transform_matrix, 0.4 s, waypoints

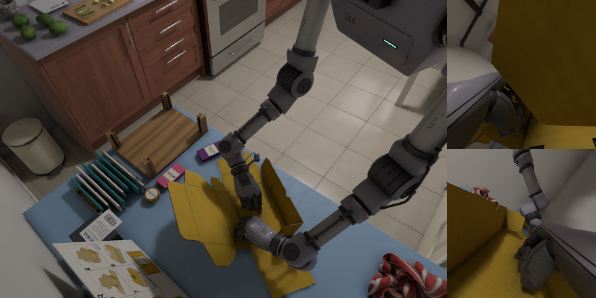R 359 8 11, 6 52 -85, 10 85 52, 0, tips 21 44 80, 21 51 126, 5 43 74, -11 40 66, -27 37 60. L 445 55 22, 45 -46 -77, -15 81 -57, 0, tips 13 -42 108, 21 -50 109, 5 -43 72, -11 -40 64, -27 -38 58. Base. Camera 634 422 963, -24 -58 -78, -89 44 -6
right matrix: -0.993 0.100 0.060 0.359 0.117 0.847 0.518 0.008 0.002 0.522 -0.853 0.011; gripper: 0.000; thumb: 0.021 0.044 0.080; index: 0.021 0.051 0.126; middle: 0.005 0.043 0.074; ring: -0.011 0.040 0.066; little: -0.027 0.037 0.060
left matrix: -0.880 -0.152 0.450 0.445 -0.373 0.809 -0.455 0.055 -0.295 -0.568 -0.768 0.022; gripper: 0.000; thumb: 0.013 -0.042 0.108; index: 0.021 -0.050 0.109; middle: 0.005 -0.043 0.072; ring: -0.011 -0.040 0.064; little: -0.027 -0.038 0.058
base: 0.000 0.000 0.000

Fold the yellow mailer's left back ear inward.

right matrix: -0.993 0.103 0.058 0.353 0.118 0.852 0.510 0.012 0.003 0.513 -0.858 0.001; index: 0.022 0.057 0.127; middle: 0.005 0.044 0.074; little: -0.027 0.038 0.060
left matrix: -0.881 -0.150 0.450 0.448 -0.371 0.809 -0.456 0.054 -0.295 -0.568 -0.768 0.022; thumb: 0.014 -0.043 0.107; index: 0.021 -0.051 0.108; middle: 0.005 -0.043 0.068; ring: -0.011 -0.041 0.060; little: -0.027 -0.038 0.055
